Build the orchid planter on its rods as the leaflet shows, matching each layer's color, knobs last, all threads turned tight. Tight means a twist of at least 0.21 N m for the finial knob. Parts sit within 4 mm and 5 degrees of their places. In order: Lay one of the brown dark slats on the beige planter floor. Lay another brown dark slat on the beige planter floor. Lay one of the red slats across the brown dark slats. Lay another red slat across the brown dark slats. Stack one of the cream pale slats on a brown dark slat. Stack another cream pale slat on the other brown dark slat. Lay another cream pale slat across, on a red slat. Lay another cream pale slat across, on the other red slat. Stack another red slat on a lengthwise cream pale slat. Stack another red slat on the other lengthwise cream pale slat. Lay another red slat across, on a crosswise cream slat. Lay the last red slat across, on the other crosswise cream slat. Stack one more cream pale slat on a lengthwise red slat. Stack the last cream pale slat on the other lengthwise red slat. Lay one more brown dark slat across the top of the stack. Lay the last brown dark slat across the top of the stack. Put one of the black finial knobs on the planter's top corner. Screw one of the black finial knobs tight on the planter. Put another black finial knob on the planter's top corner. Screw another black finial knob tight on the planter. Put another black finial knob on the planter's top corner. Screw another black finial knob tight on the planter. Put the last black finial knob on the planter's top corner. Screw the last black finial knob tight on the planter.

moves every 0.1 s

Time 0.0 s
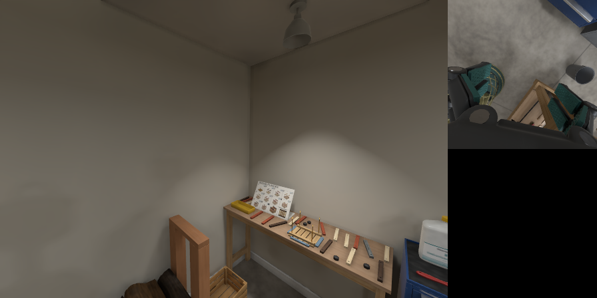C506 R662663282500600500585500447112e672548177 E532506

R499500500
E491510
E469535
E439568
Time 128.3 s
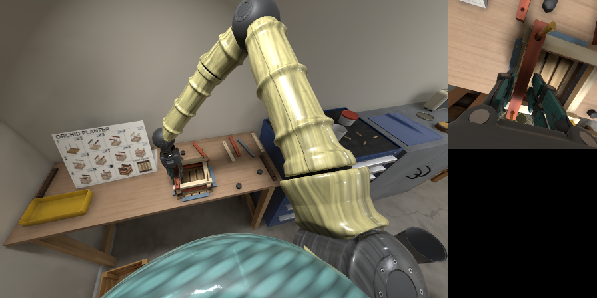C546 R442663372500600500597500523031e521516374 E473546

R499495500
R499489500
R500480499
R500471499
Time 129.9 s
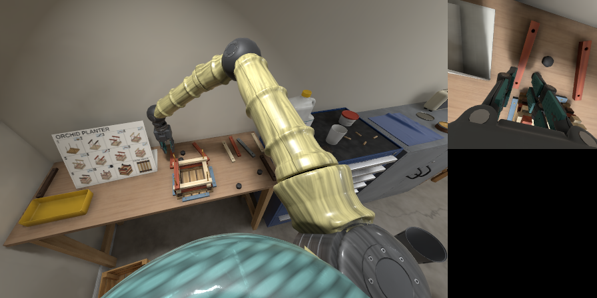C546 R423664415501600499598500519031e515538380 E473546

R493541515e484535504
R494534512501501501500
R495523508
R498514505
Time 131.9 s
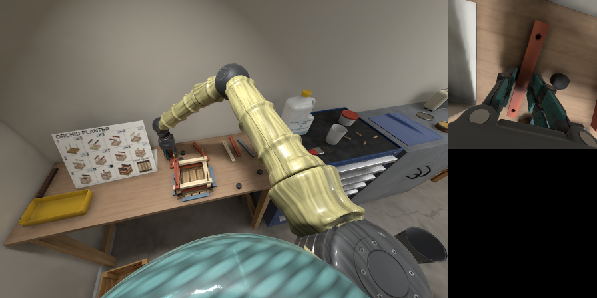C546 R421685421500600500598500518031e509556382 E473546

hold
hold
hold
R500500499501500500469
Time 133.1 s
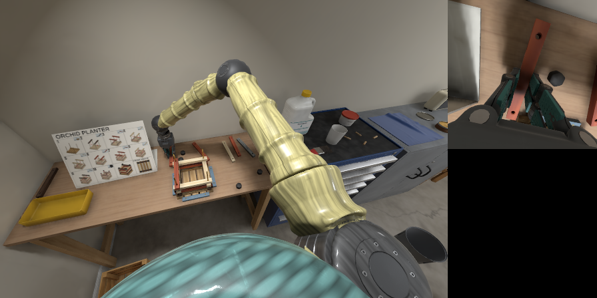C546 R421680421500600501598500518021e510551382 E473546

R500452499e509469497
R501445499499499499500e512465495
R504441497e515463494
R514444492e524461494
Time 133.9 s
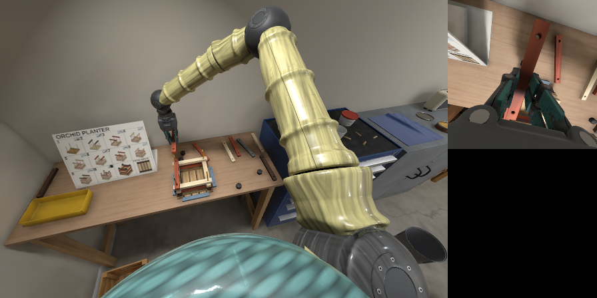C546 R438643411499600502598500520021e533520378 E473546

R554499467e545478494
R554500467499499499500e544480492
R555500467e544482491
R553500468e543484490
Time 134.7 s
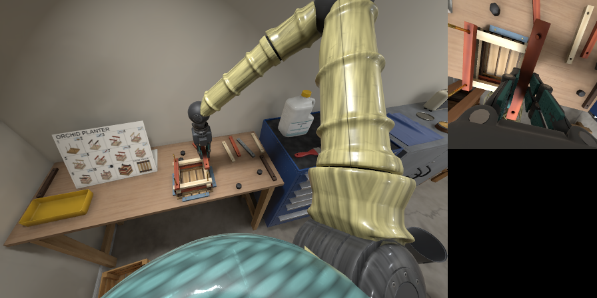C546 R480643385499600501597501523021e568505369 E473546

R517501489
R509501494
hold
hold
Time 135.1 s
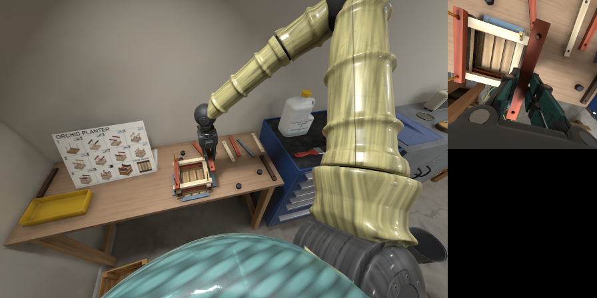C546 R485643382500600500597500523021e573505368 E473546

hold
hold
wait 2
R495500498
R490500497
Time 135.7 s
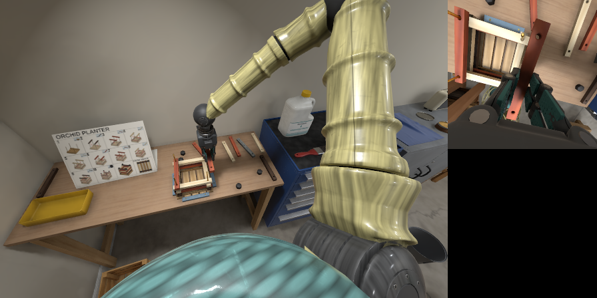C546 R483643381500600500597500523021e572505368 E473546

R487501496
R487501496
R490502497
R495503498
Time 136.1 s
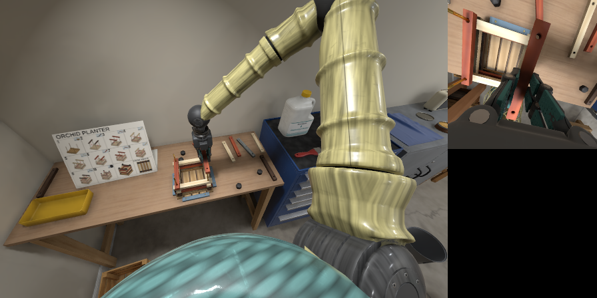C546 R479644380500600500597500523021e567505369 E473546

R498504499
R499505499
R499506499
R500506500
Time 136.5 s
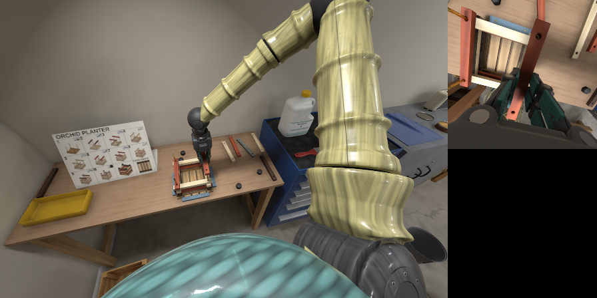C546 R478646380500600500597500523021e565506370 E473546

R500504500
hold
hold
hold
R500504499
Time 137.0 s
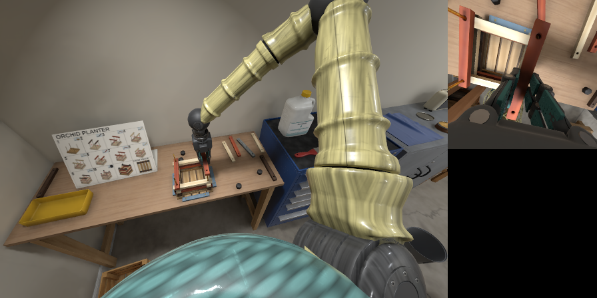C546 R478647380500600500597500523021e565506370 E473546

R500511500
R500520500e488508506
R499527500e484511508
R499528499e485513509
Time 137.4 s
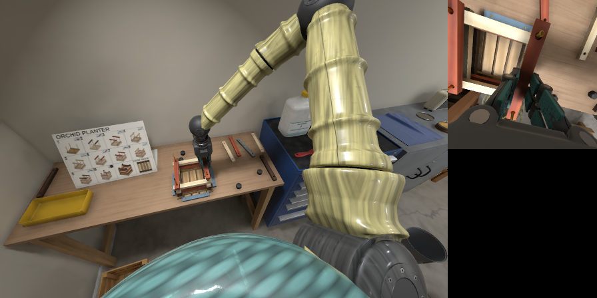C546 R478655380500600500597500523021e560510373 E473546

R500525500e487513508
R501516500
R500509499
R500504499
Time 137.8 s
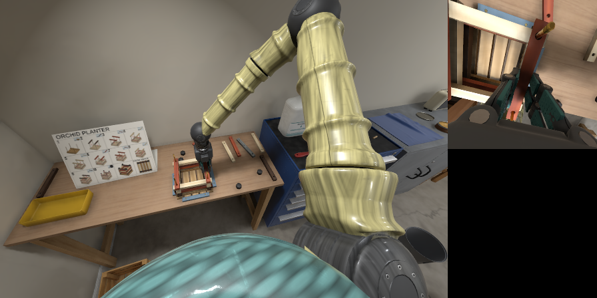C546 R478663380500600500597500523021e556514375 E473546

R500501499500499500510
hold
hold
R500500500
hold
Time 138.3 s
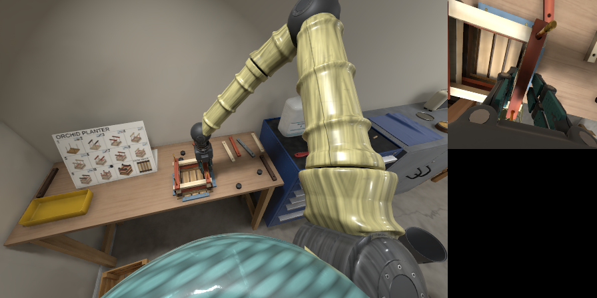C546 R478663380500600500597500524031e556514376 E473546

hold
hold
R500495500
R499489500
R499479499
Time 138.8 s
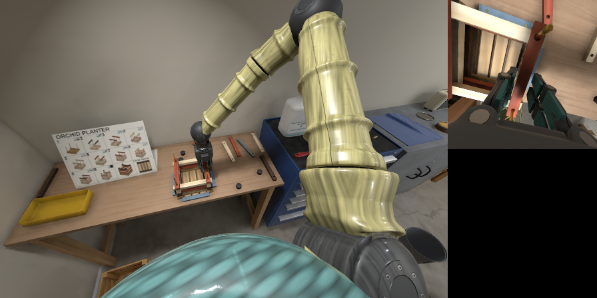C546 R478661380500600500597500524031e558513375 E473546

R500470499
R501459502
R504455507e524479484
R515468523e530491489
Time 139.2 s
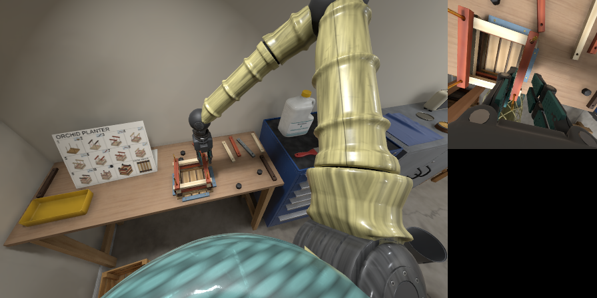C546 R479648381500600500597500524031e566506369 E473546

R527488540
R533503550
R534510552500499499500
R532518548
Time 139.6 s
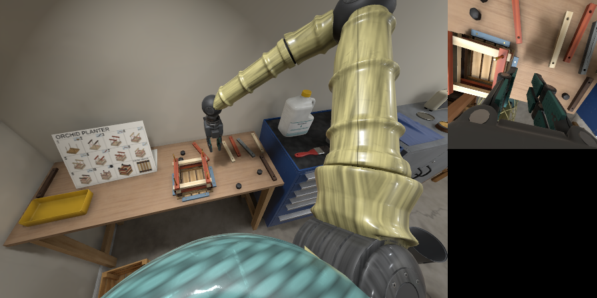C546 R490643398500600500597500524031e581511369 E473546

R529525544501499500500e514524508
R527532541501499500500
R527537541501499500500
R527539541501499500500
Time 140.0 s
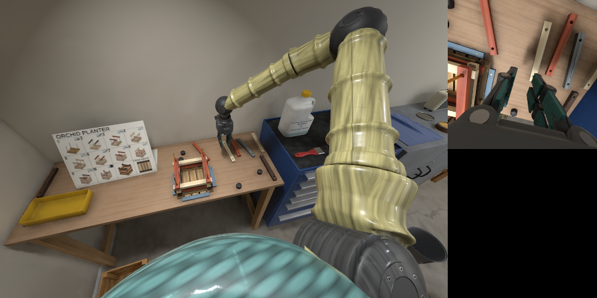C546 R504654417500600499597500525031e587523374 E473546

R526539540501499500500
R524536537501499500500
R522533534e498526509
R518527529501499500500
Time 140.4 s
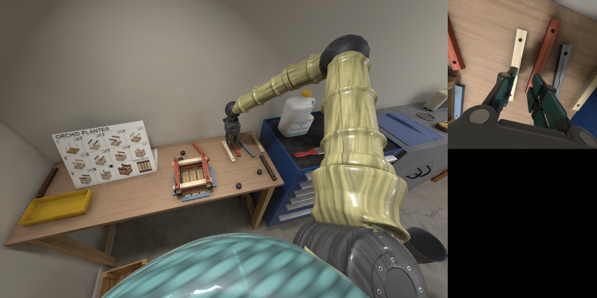C546 R515671433500600499596500527031e588537378 E473546

R514522523
R509515515
R505508508
R502503503
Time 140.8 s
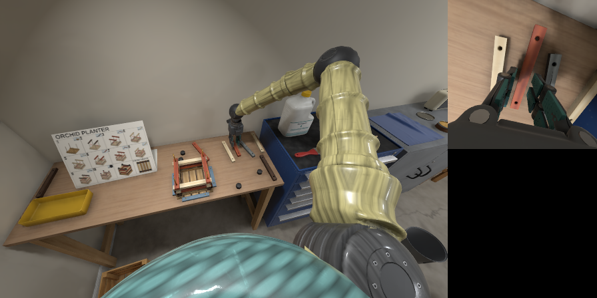C546 R522680442500600499596500527031e587544380 E473546

hold
hold
hold
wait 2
R500504500
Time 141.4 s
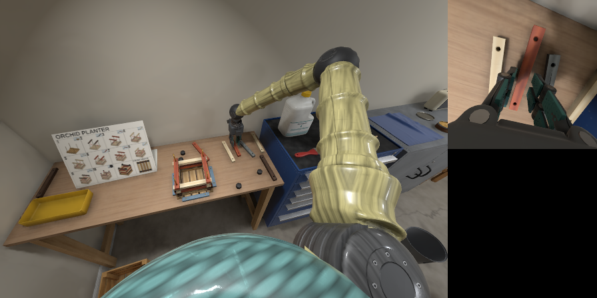C546 R522680443500600500596500527031e587544380 E473546

R501509500501499500500
R501513500
R501514500
R500510499
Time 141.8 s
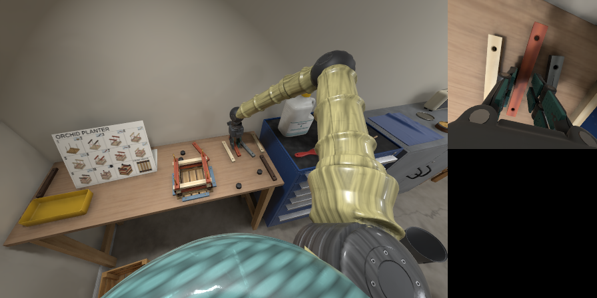C546 R522684443500600500596500528031e586547381 E473546

R499505499
hold
hold
hold
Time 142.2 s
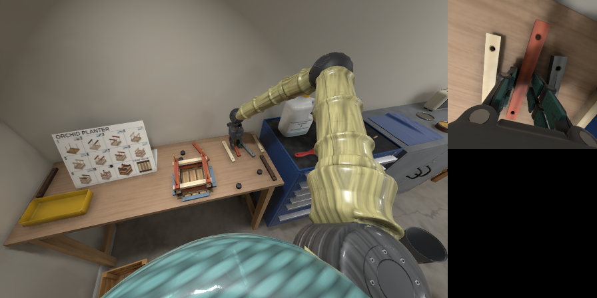C546 R522686443500600501596500528031e586547381 E473546

R500500500500500500469
hold
hold
hold
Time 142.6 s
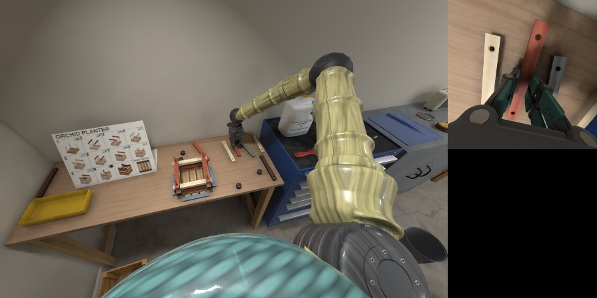C546 R522687443500600500596500528021e586548381 E473546

R499497499
R499492499
R498484498
R496474496500501500500
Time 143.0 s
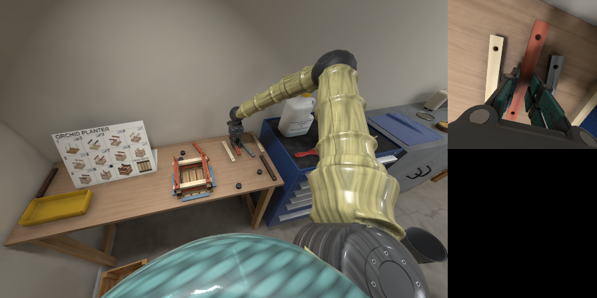C546 R522682442500600501596500528021e587546380 E473546

R488468489500507499500e497475495
R477465480499517499500e489469495
R467464474499524500500e483466495
R464463471499527500500
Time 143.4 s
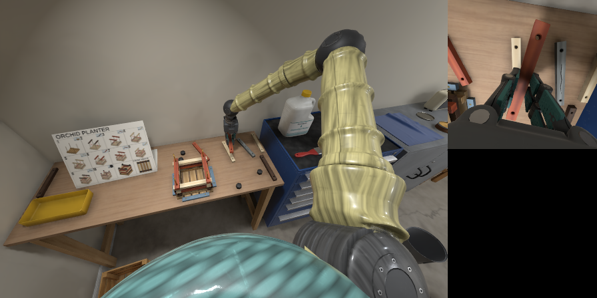C546 R511667434500600501600500501021e584533378 E473546

R463462469500528500500
R464462469500528500500
R464462469499528500500e473462489
R463461469499529500500
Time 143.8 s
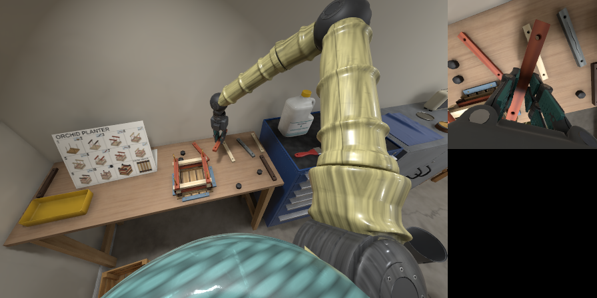C546 R497653423500600501594500465021e574516374 E473546

R461462469499529500500
R461465468499528500500
R459472466499528500500e460466484
R456482464500528500500
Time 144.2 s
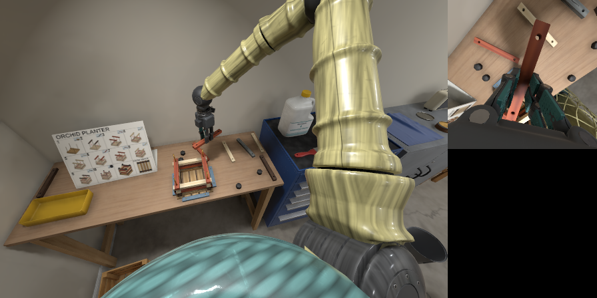C546 R478637407500600500567500426021e559501367 E473546

R454493463500528500500
R456502464500527500500e446484487
R463510469499524500500e448490488
R472514476499519501500
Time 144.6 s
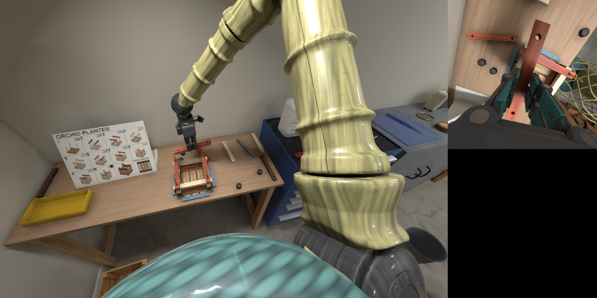C546 R460639393501600500535499406021e536492361 E473546

R480513483500514501500
R488509490500509501500
R494505495500505500500
hold
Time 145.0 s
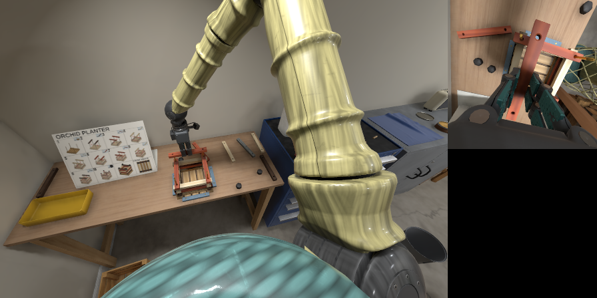C546 R455643389501600500523500403021e526493360 E473546

hold
hold
hold
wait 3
R498500504
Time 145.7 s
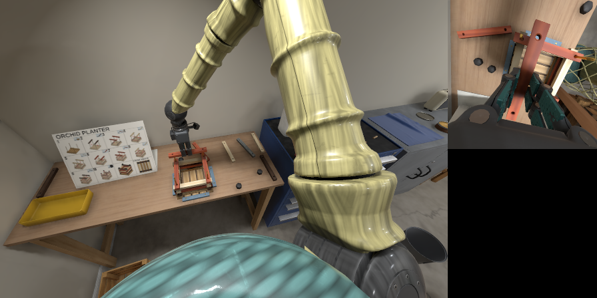C546 R455643389500600500523500403021e526493360 E473546

R496501509
R496502512
R497503511
R497503508
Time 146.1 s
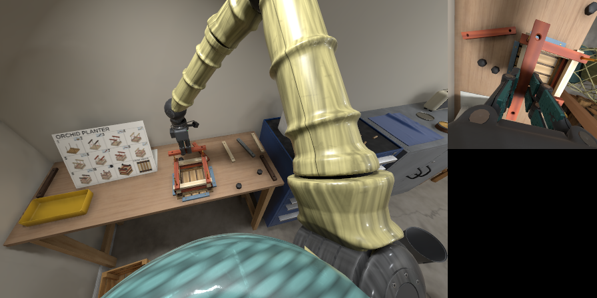C546 R454643394501600500523499403021e526495362 E473546

R498504505
R499505502
R499505500
R500506500e496501500
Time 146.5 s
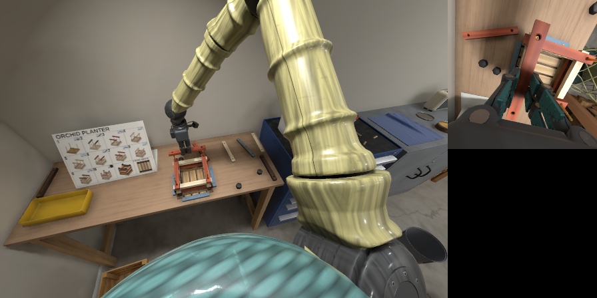C546 R454645395501600500523500403021e526497363 E473546

R500506500e496501500
R500504499500500500500e497502501
Re499500500
R500500500
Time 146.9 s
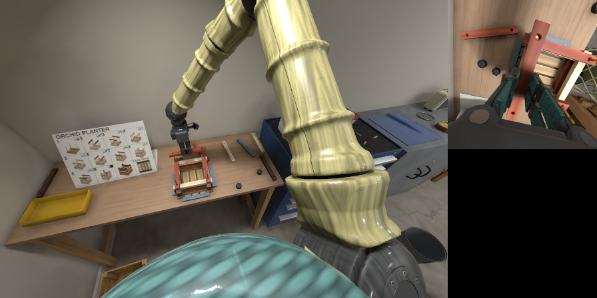C546 R454647395500600500523500403021e524498363 E473546

hold
R499501500
R499506500
R500513499
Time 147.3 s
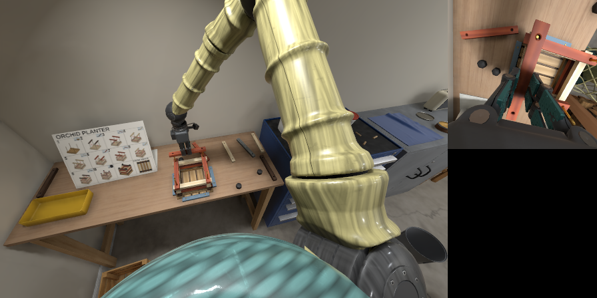C546 R453648395500600500523500403021e524499364 E473546

R500522499
R499527500e488515507
R499523500e488512505
R500513499e493506502
